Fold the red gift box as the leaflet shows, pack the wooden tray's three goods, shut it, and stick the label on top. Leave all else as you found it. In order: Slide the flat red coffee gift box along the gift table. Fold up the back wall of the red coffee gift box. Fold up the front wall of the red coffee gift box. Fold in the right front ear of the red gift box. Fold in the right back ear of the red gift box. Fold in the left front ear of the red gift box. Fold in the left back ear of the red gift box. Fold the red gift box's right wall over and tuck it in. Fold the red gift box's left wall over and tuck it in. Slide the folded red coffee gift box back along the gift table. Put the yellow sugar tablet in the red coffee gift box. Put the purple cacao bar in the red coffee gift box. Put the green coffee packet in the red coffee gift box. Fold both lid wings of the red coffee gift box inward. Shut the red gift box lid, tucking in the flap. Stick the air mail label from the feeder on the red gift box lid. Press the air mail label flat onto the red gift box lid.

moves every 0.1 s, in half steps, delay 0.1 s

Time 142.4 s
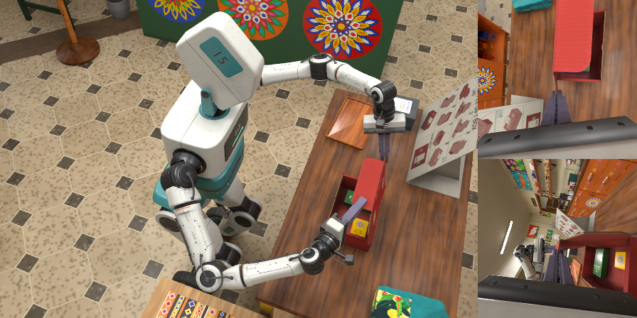C552 R595794440568496573511599495001e477815389 L624807489517595473404522518002e575767567

R506508498484502461500
R506506500485502465500
R506506500485502465500
R506506500485504465500
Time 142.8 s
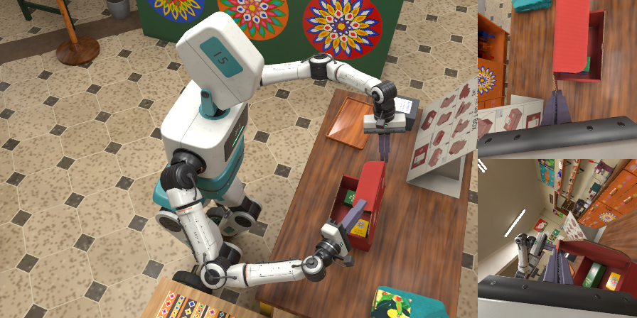C552 R595796439565485575539590483001e479824396 L624807489517595473404522518002e574767567

R504506498485504465500
R504506498485502465500
R506504500487502469500
R504502500492502480500
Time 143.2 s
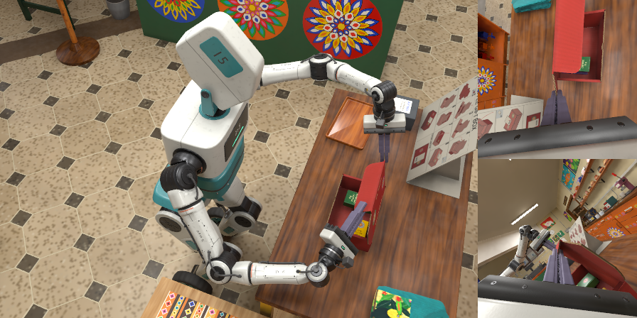C552 R596797439560477577561575474001e483828402 L624807488517595473404522518002e574767567

R501498502498502494500
R498494501505502513500
R498492501511502526500
R498492501515502531500
